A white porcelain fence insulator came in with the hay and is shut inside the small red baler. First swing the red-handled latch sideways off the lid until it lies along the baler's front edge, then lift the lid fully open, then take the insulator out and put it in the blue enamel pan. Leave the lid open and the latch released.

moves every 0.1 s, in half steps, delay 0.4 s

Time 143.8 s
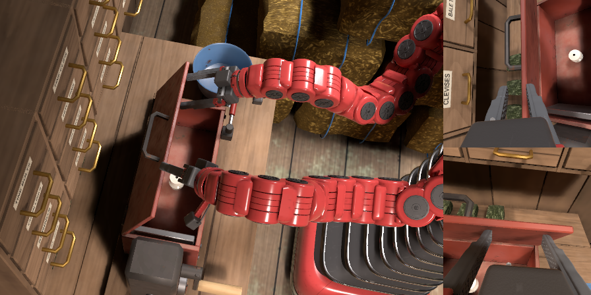C563 R506831451417554514517500599070e607815441 L502816389447571545579561497025e579791367

R457496508
R461500508 L502496502
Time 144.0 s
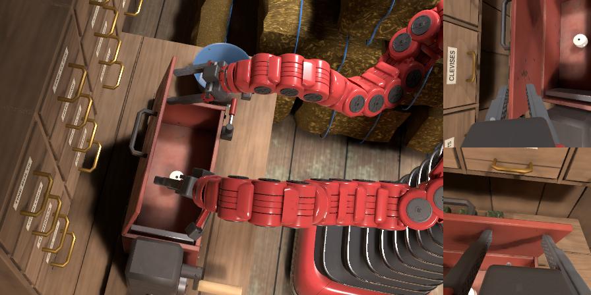C563 R499828452417553514517499599070e600812445 L499814380442573536579562501025e579789365

R484500500498498498500
R520502482495498492500 L502496502
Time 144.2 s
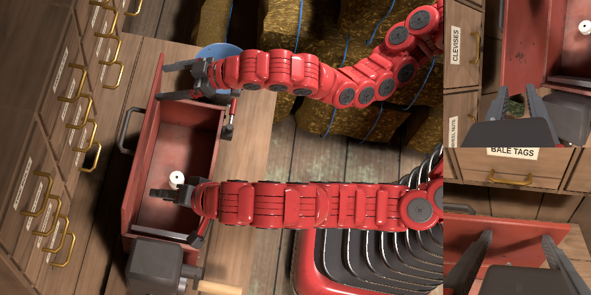C563 R493827453417553514517499599070e596810448 L498813374440574531579562504025e579788364

R558512460492498483500
R581522442489498475500
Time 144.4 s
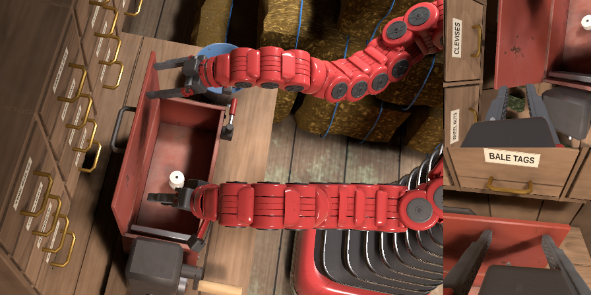C563 R489827454417553514516499599070e592808451 L498812373440574530578562504025e579788364

R584536433487498469500
R575554426486498465500
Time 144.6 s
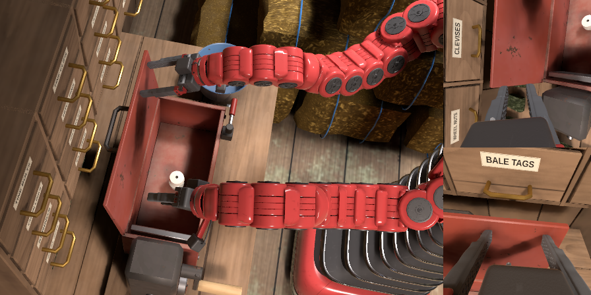C563 R487827454417554514516500599070e592807451 L497812374440574530578562504025e579788364

R559566428486498463500
R549574429484498463500
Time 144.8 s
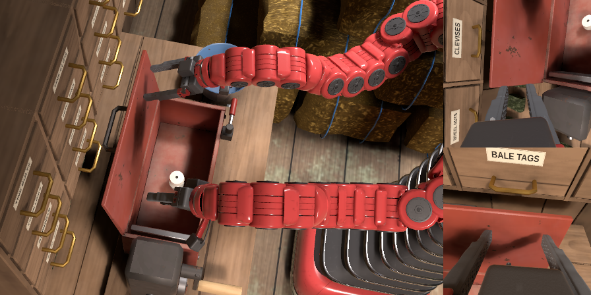C563 R493829450420559512516501599070e595807447 L497812374440574530578562504025e579788364

R545578429484496461500
R545580429484496463500
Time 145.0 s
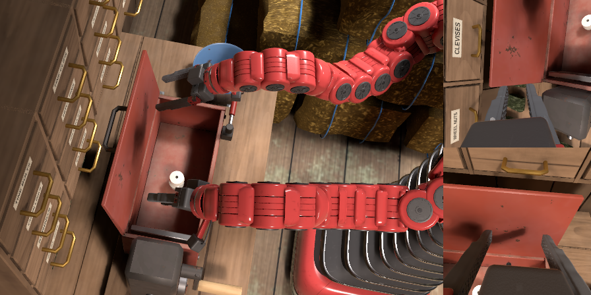C563 R500832444426566508515504599070e597806443 L498812373440574530578562504025e579788364

R544572435486496465500
R535558448487498473500
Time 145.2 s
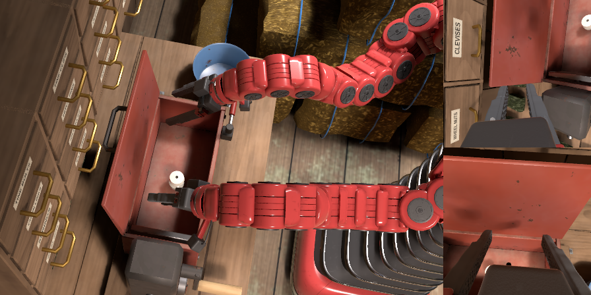C563 R505838437434575505515507599070e596805443 L497812373440574530578562504025e579788364

R527538465490498481500
R516520482
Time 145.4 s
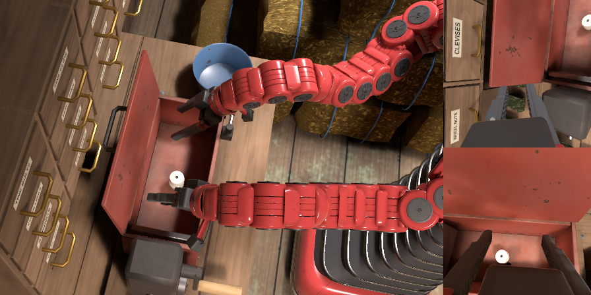C563 R509846430443582501515510598070e594803443 L497812373440574530578562504025e579788364

hold
hold
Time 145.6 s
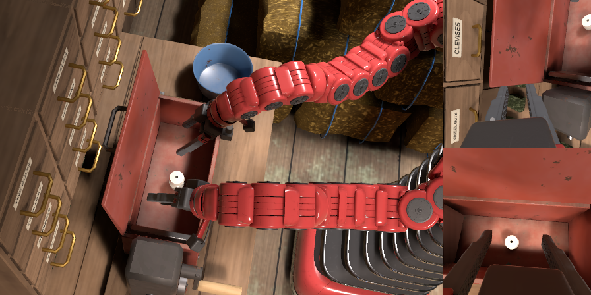C563 R512853424452587497515512598070e591802444 L497812373440574530578562504025e579788364

hold
hold
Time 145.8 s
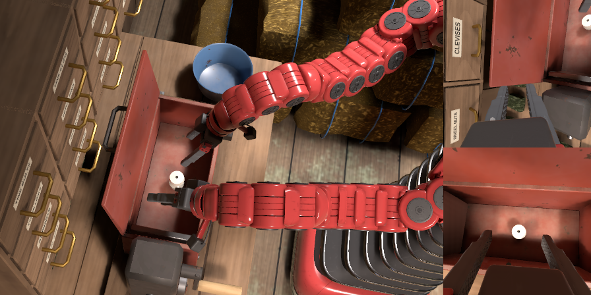C563 R514857421457590495516513598070e590801445 L497812373440574530578562504025e579788364

R502496502500500500500
hold
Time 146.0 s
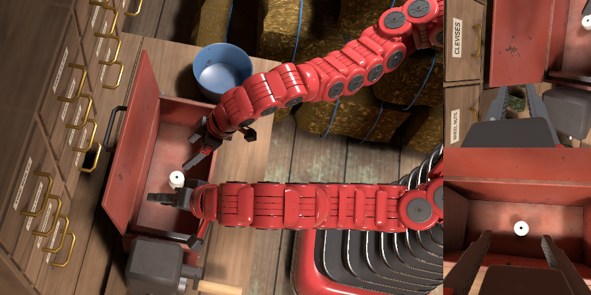C563 R515857421457590494516514598070e590801445 L497812374440574530578562504025e579788364

L500498502
L500500504
hold
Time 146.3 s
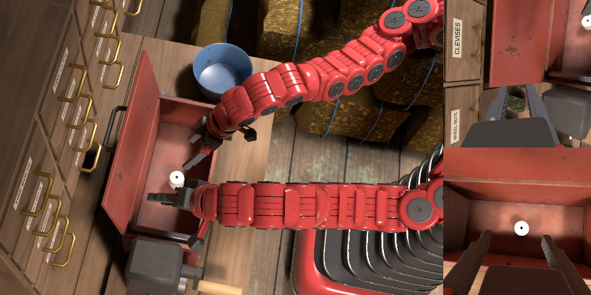C563 R514857421457590494516514598070e590801445 L497812373440574530578562504025e579788364

hold
hold
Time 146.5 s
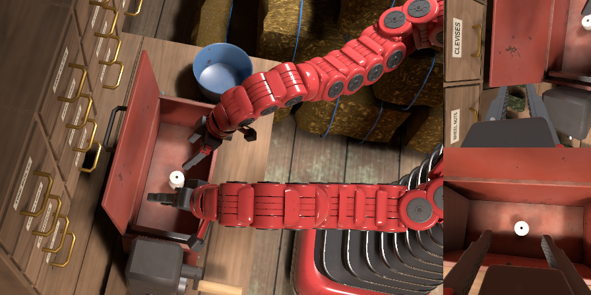C563 R514857421457590494516514598070e589801445 L497812373440574530578562504025e579788364

R502498502
R502506502e493500507 L504504502e500508500
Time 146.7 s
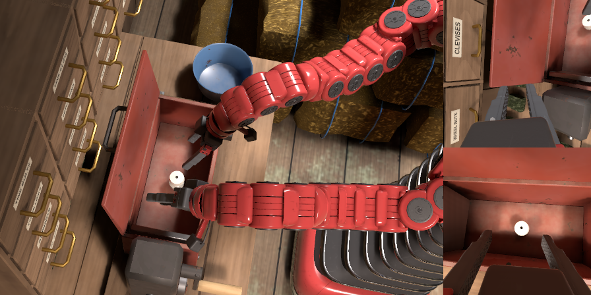C563 R514857421457590494516514598070e589801445 L497813374440574530578562504025e579788364

R502520502e493514507 L504518502e500522500
R504538504e495532507 L502538502e500540500
R504554504e494548505 L502552502e500552502
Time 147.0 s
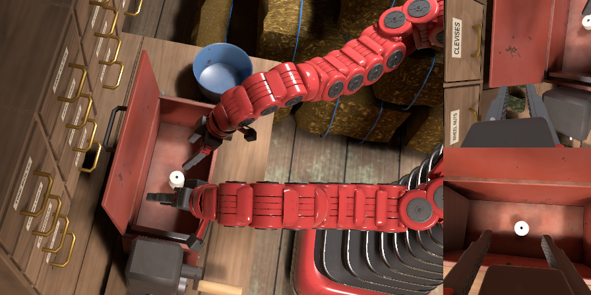C563 R514857421457590494516514598070e589801445 L497813374440574530578562504025e579788364

R504554502e494548503 L502552502e500552502
R504544502e494544503 L504542502e500546500
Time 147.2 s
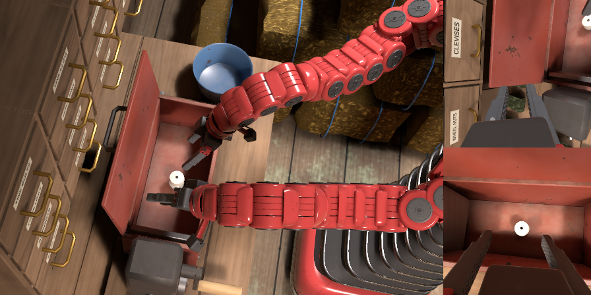C563 R514858421457590494516514598070e589802445 L497814374440574530578562504025e579790364

R504540502e494542503 L504540502e500544498
R504542504e494544503 L504540502e500544498
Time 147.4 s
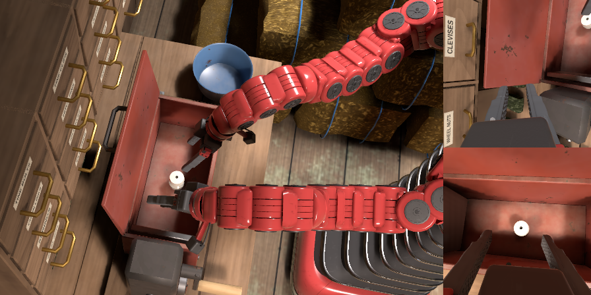C563 R514863421457590494516514598070e589806446 L497819374440574530578562504025e579794364

R504540502e494540503 L502540504e500542498
R502540502e494540503 L502538502e500542498
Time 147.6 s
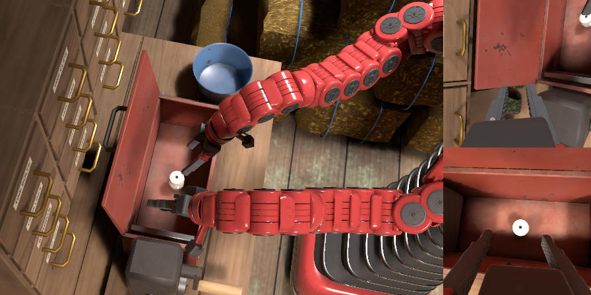C563 R514868421457590494516514598070e589811445 L497824374440574530578562504025e579799365

R502536502e492538503 L502536502e500540496
R502526502e492532503 L502526502e499532492
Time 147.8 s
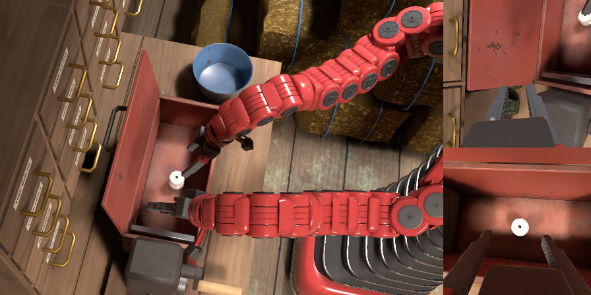C563 R514872421457590494516514598070e589815445 L497828374440574530578562504025e579803365

Re494516503 Le499516494
hold
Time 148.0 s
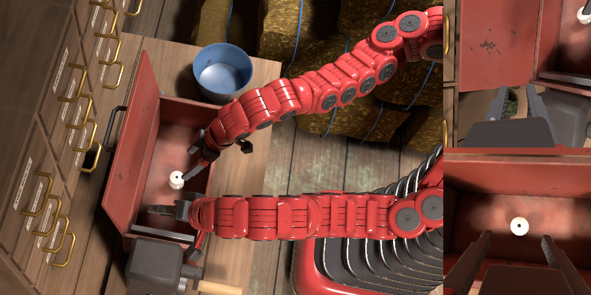C563 R514876421457590494516514598070e589819446 L497832374440574530578562504025e579807365

hold
hold
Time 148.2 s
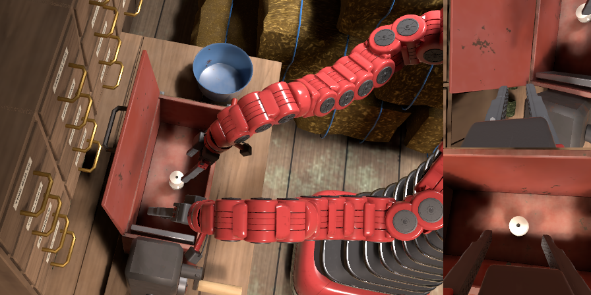C563 R514879421457590494516514598070e589822445 L497835374440574530578562504025e579810364

hold
hold
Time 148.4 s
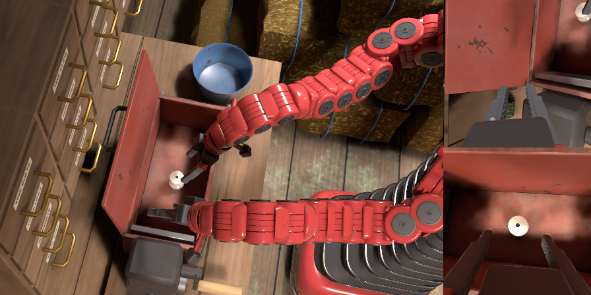C563 R514879421457590494516514598070e589823446 L497835374440574530578562504025e578811364

R496520500
R490542499
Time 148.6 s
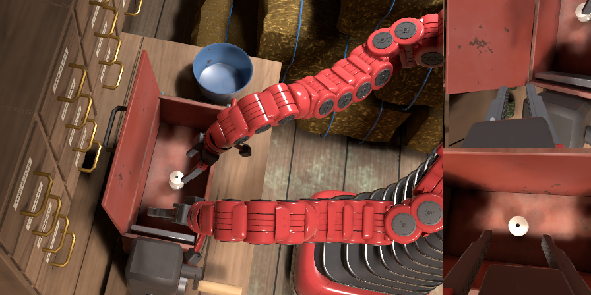C563 R514879421457590494516514598070e589823446 L497835374440574530578562504025e578811364

R484560500
R480560500
R480558500500500502500
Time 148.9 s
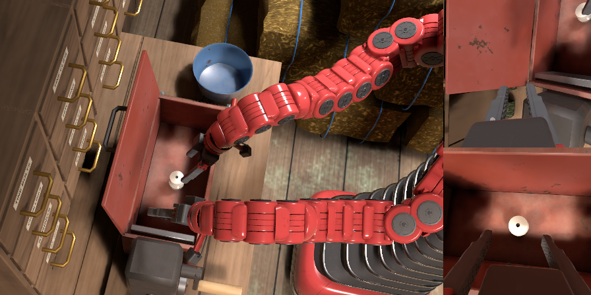C563 R514879421457590494516514598070e589823446 L497835374440574530578562504025e578811364

R480550500
R482546500
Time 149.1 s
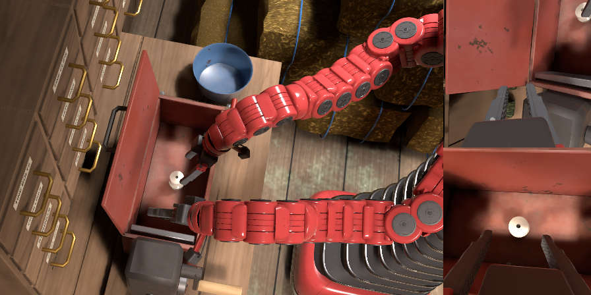C563 R513884421458590494516514598070e587824446 L497835374440574530578562504025e578811364

R484536500
R492522501
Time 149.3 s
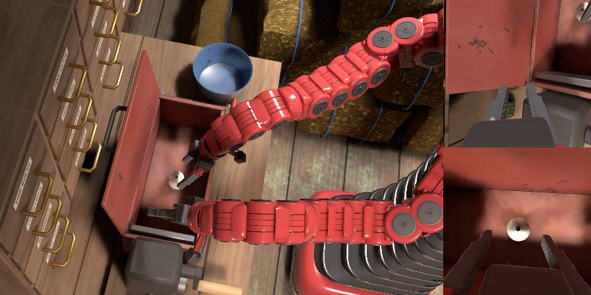C563 R511890420458590494516514598070e584824447 L497835374440574530578562504025e578811364

hold
R502496502
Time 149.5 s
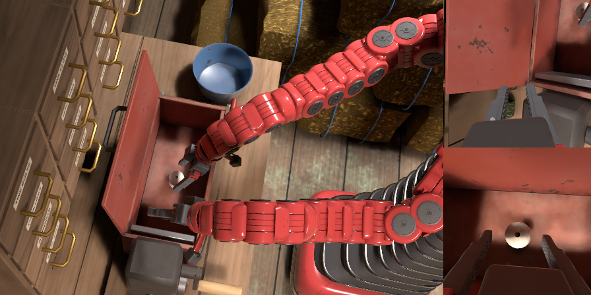C563 R509895420457590495516513598070e582822446 L497835374440574530578562504025e578811364

L504496504
R504496504
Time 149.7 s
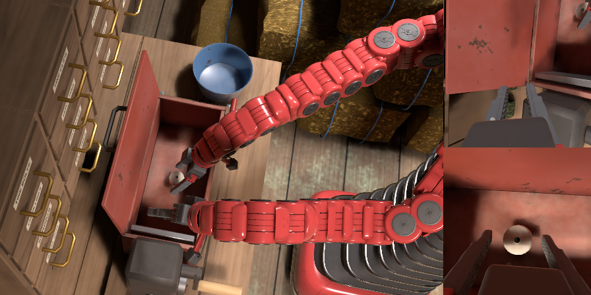C563 R507899420457590495516513598070e579821444 L497835374440574530578562504025e578811364

hold
hold
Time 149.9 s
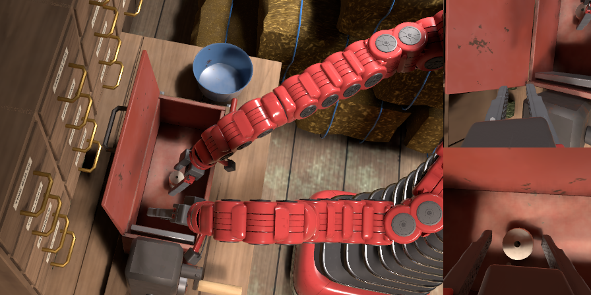C563 R506900420457590494516514598070e579821444 L497835374440574530578562504025e578811364

hold
R506496503
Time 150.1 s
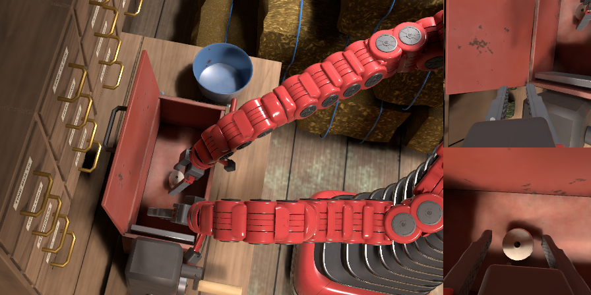C563 R506899420457590494516514598070e579821444 L497835374440574530578562504025e578811364

R509496505 L504496502
hold
hold
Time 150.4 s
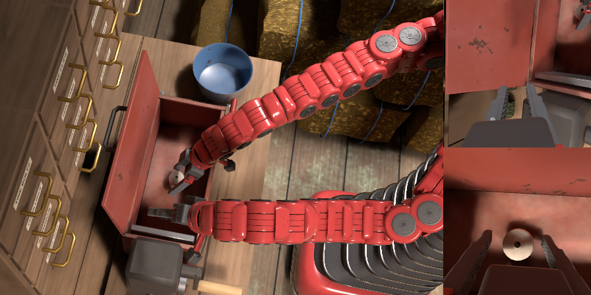C563 R506900420457590494516514598070e579821444 L497835374440574530578562504025e578811364

L502498502
hold
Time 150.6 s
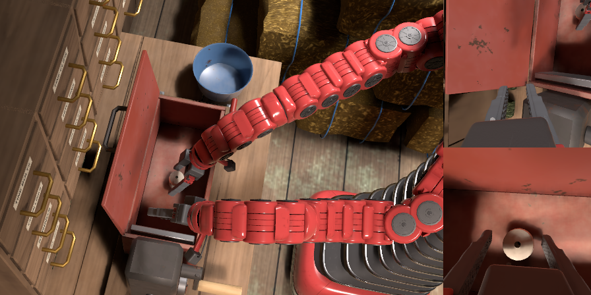C563 R507899420457590494516514598070e579821444 L497835374440574530578562504025e578811364

hold
R506496503498500500460
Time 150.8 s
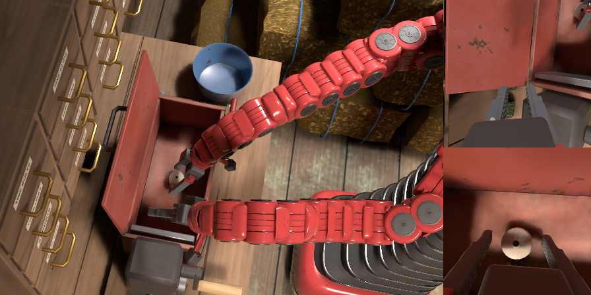C563 R507899420457590494516514598070e580821445 L497835374440574530578562504025e579811364

R506496503498500500460
R504496504500500500460
R504496502500500500460
R504496502500500502460
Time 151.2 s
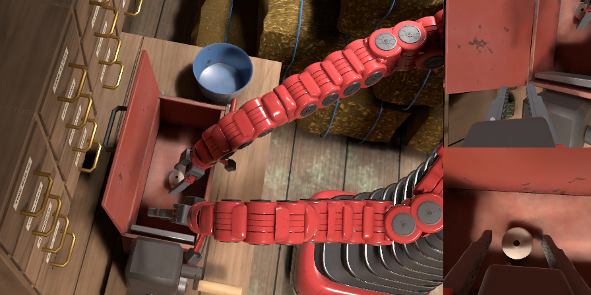C563 R507899420457590494516514598070e580821445 L497835373440574530578562504025e578811364

R506500503500500500490
R506502503500500500490
